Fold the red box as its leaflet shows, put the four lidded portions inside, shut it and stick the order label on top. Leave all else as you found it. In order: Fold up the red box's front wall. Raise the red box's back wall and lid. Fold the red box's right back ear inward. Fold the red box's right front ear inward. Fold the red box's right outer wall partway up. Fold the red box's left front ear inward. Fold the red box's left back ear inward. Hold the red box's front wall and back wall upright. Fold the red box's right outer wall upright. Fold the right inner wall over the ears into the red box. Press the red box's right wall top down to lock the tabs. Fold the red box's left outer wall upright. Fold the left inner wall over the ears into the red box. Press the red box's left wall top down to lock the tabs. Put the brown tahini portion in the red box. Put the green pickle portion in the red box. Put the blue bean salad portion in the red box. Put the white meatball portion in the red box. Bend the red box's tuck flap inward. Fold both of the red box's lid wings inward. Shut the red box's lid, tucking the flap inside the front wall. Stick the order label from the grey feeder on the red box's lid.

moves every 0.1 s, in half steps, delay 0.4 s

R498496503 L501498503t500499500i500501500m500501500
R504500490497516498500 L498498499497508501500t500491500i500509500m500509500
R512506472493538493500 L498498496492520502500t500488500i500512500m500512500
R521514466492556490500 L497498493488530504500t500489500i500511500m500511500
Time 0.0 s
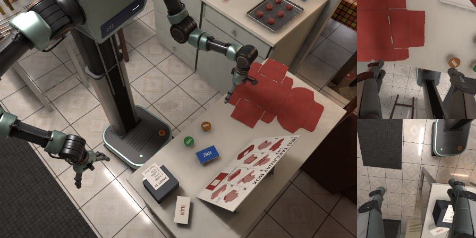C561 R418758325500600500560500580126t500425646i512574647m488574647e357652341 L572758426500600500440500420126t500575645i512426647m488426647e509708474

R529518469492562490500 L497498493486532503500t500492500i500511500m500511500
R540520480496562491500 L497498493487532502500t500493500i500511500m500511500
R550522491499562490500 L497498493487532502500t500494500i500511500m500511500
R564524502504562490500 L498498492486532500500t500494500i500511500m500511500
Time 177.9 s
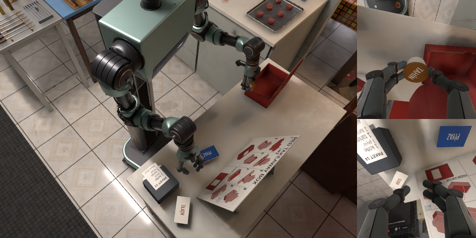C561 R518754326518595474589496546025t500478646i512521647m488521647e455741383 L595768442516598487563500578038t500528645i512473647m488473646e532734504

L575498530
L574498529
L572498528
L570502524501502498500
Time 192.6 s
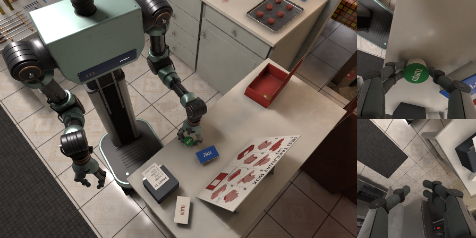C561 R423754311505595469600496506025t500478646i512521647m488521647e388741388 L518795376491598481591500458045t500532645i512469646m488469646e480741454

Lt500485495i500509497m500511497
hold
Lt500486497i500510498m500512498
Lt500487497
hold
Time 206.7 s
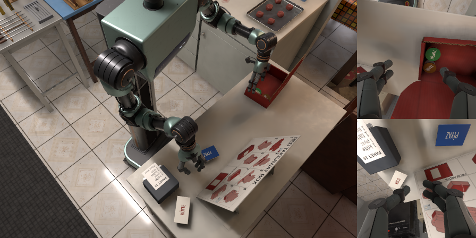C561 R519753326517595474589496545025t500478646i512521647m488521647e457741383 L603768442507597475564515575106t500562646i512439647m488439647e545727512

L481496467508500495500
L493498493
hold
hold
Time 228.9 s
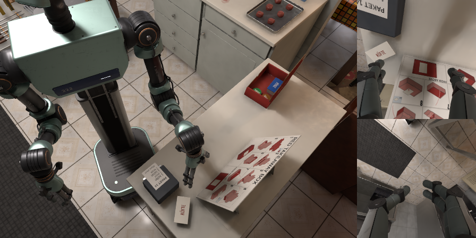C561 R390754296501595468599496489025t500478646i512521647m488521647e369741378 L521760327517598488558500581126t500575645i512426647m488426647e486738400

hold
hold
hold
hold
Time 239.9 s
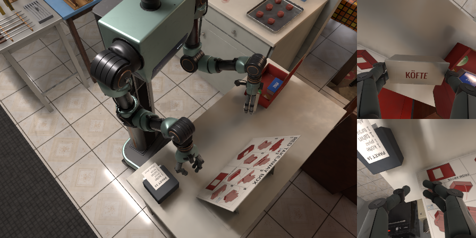C561 R516753325517595473589496545025t500478646i512521647m488521647e453741381 L591764414515598488534506594101t500561646i512443647m488442647e520740457

hold
hold
L518498532501506498500
L539502566501510498500
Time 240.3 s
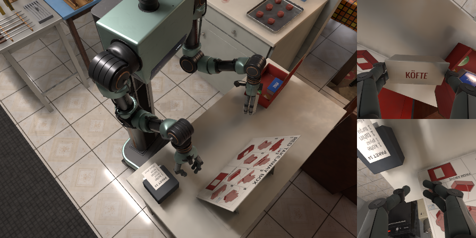C561 R516754324517595474589496545025t500478646i512521647m488521647e453741381 L591764413515598488534506594101t500561646i512443647m488442647e520740457

L552504587501514498500
L552504587501514498500
L550502583501514498500
L546502581501514498500
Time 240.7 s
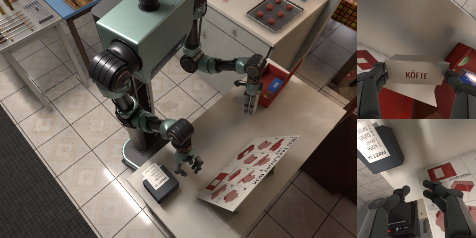C561 R515754324518595474589496545025t500478646i512521647m488521647e453741382 L592764415516598488535505593101t500561646i512443647m488442647e522741460

L546500578501514498500
L547500579502512497500
L550502583502512497500
L549502580501514498500
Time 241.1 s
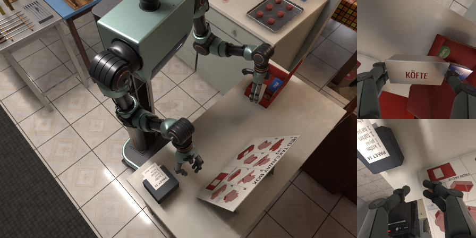C561 R516753325517595474589496545025t500478646i512521647m488521647e453741381 L603765433516598488544504590101t500561646i512443647m488442647e538737488

L548502582501514498500
L547502579502514497500
L547502579502514497500
L543500574501512498500
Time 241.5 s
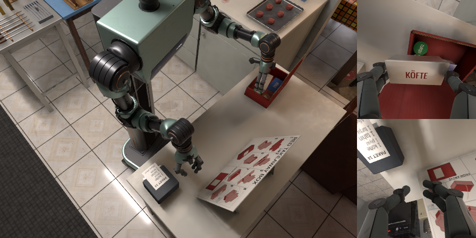C561 R516754325518595474589496545025t500478646i512521647m488521647e453741381 L614766449516598488552502585101t500561646i512443647m488442647e548724510

L527498547501508498500
hold
hold
hold
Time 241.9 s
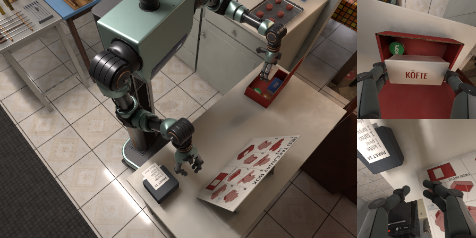C561 R516753325517595474589496545025t500478646i512521647m488521647e453741381 L624768466516598487561501579101t500561646i512443647m488442647e554708525

hold
hold
L496496500
hold
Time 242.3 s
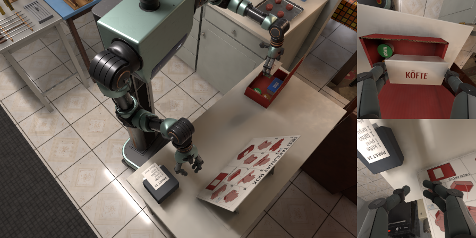C561 R516753325517595474589496545025t500478646i512521647m488521647e453741381 L628768472516598487564500577101t500561646i512443647m488442647e555704528

hold
hold
L490518494
L487540487
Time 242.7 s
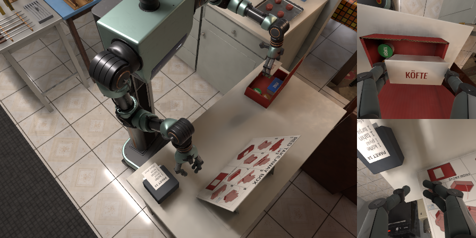C561 R516753325517595473589496545025t500478646i512521647m488521647e453741381 L628768472516598487564500577101t500561646i512443647m488442647e555704528

L487552487
L493548493
L494548499
L496546500
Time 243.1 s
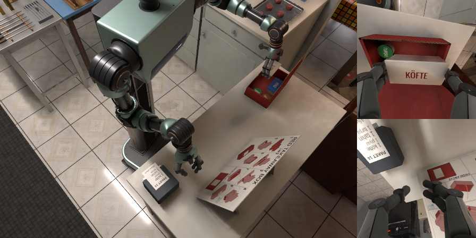C561 R516753325517595474589496545025t500478646i512521647m488521647e453741381 L627771471516598487564500577101t500561646i512443647m488442647e555705527

L498546499
L498544499
L498532499
L497522501
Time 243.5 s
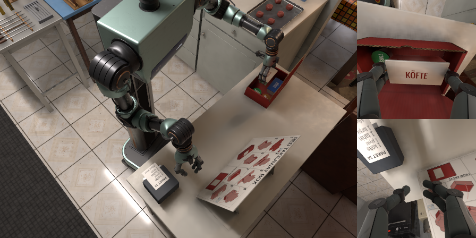C561 R516753325517595474589496545025t500478646i512521647m488521647e453741381 L626782470516598487564500577101t500561646i512443647m488442647e551714521

L497514501
L496512500
hold
hold
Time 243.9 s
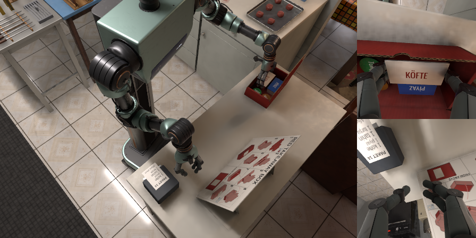C561 R516753325517595474589496545025t500478646i512521647m488521647e453741382 L626790470516598487564500577101t500561646i512443647m488442647e548720516

hold
hold
hold
L499496502
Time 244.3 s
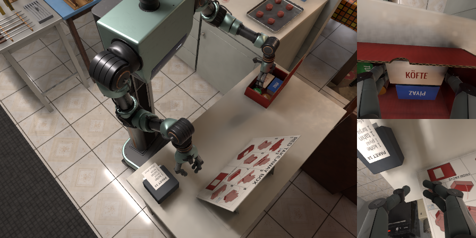C561 R516753325517595474589496545025t500478646i512521647m488521647e453741382 L626793470516598487564500577101t500561646i512443647m488442647e547721515

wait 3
Lt500492502i500506501m500507501
Lt500499500i500500501m500500501
Lt500501500i500498500m500498500
Lt500502500i500498500m500498500
Lt500503500i500497500m500498500
Lm500498500
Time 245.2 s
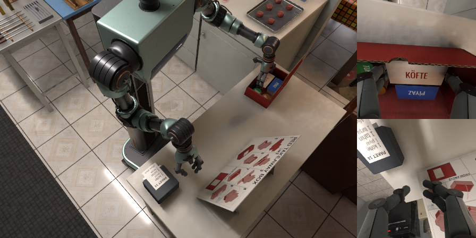C561 R516753325517595474589496545025t500478646i512521647m488521647e453741382 L626793470516598487564500577102t500562646i512443647m488442647e548721515

L498498499
Lm500499500
Lt500499500i500499500m500499500
Li500499499
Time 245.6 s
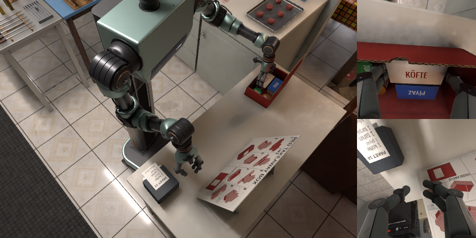C561 R516753325517595474589496545025t500478646i512521647m488521647e453741382 L626793470516598487564500577109t500565646i512439647m488438647e548721515

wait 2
L496488500i500499500
L496474500
L497462501
L497458501
L497452501
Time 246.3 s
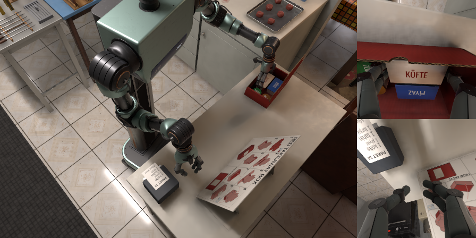C561 R516753325517595474589496545025t500478646i512521647m488521647e453741382 L626793470516598487564500577111t500565646i512437647m488437647e548721514

L498444499
L498436499
L497430501
L497440501
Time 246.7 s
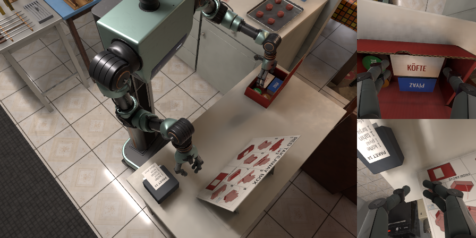C561 R516753325517595474589496545025t500478646i512521647m488521647e453741382 L626787470516598487564500577111t500565646i512436647m488437647e549718518

L496470500
hold
L498498499
hold
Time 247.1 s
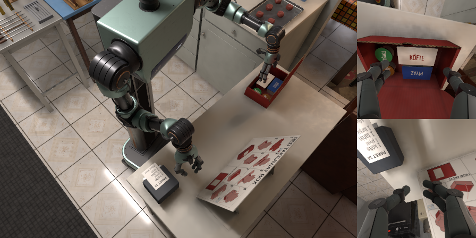C561 R516754325517595474589496545025t500478646i512521647m488521647e453741382 L626774470516598487564500577111t500565646i512436647m488437647e552710524

R506494501506506494500 L497482505
R521486504518514486500 L492454516
R533482504528520477500 L490432524t500498500i500501500m500501500
R533482504533522481500 L484436514498498499500t500490500i500510500m500509500
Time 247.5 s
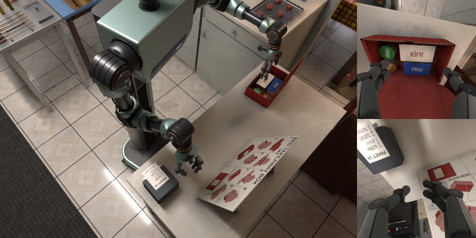C561 R516753325517595474589496545025t500478646i512521647m488521647e453741382 L626771470516598487564500577111t500565646i512436647m488437647e554707526

R527486502535518486500 L478452498498494499500t500488500i500512500m500511500
R524486503532516490500 L476464490498492499500t500490500i500511500m500511500
R522486502531514491500 L481476488500494500500t500494500i500512500m500511500
R521486504529512492500 L486488492t500496500i500512500m500511500e516454493
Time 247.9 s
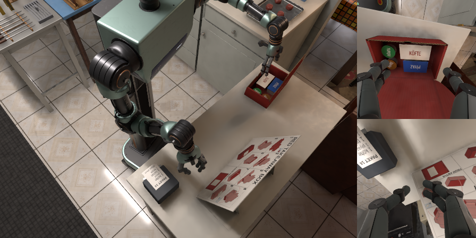C561 R520751326524595482592484536025t500478646i512521647m488521647e452742372 L625763473516598487564500577110t500565646i512437647m488437647e557694533

R510492504518506494500 Lt500495500i500512500m500511500
R501496503 L496496502t500493500i500512500m500512500
Lt500492500i500512500m500512500
R497498501500500500500 Lt500491500i500512500m500512500
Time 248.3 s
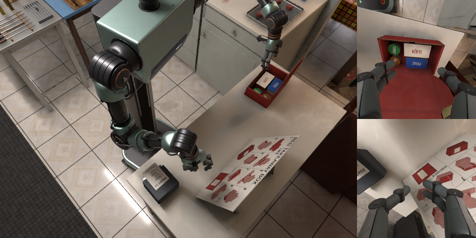C561 R526749327530595500594470519025t500478646i512521647m488521647e451740355 L622756472518598488560499580085t500553646i512450647m488450647e564668536

Lt500491500i500512500m500512500
Lt500489500i500511500m500512500
Lt500488500i500506500m500506500
Lt500488500i500504500m500505500
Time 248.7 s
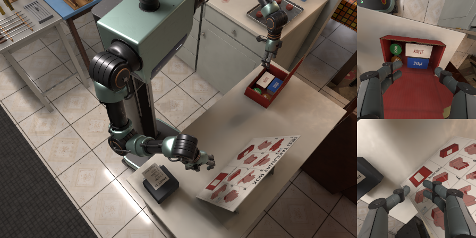C561 R528748327532594507593467514025t500478646i512521647m488521647e450738350 L621755471518598487560500580064t500546646i512465647m488464647e565667535

R496498500 Lt500497500
Lt500496499i500505499m500506499
R497498498 Lt500495500i500501500m500501500
Lt500494499i500503499m500503499
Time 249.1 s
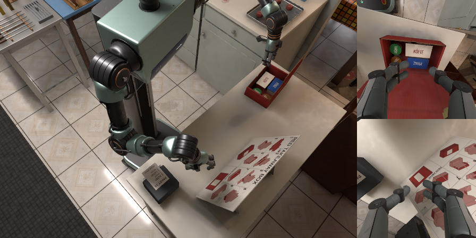C561 R528748327532594507593467514025t500478646i512521647m488521647e450739350 L621755471517598487560500580039t500533646i512477647m488477647e565667535

Lt500499500i500498500m500498500
L496496500t500498500
R514490504516510501500 L474488477499490497500
R538480507538524500500 L446474450499476494500
